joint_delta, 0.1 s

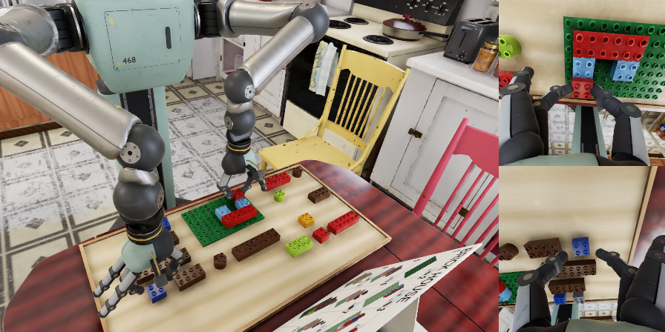R joints 103 20 -125 69 -65 22 -129, 647 -200 824, 0 0 -100, -1 -100 0, 43, tips 0 -32 145, 23 102 130, 0 30 147, -23 102 130. L joints 102 23 -115 107 -68 4 -97, 481 100 809, 1 1 -100, 2 -100 -1, 25, tips 0 22 144, 23 -78 145, 0 -20 146, -23 -87 141. Torso joints 659. Base. Camera 1050 -279 1411, -65 47 -60, 55 83 7

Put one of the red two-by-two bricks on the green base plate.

R500500500500500500500501t500500500i500501499m500499500r500501499 L495500497496504496496485t500476490i500500500m500536482r500500500 B500500500
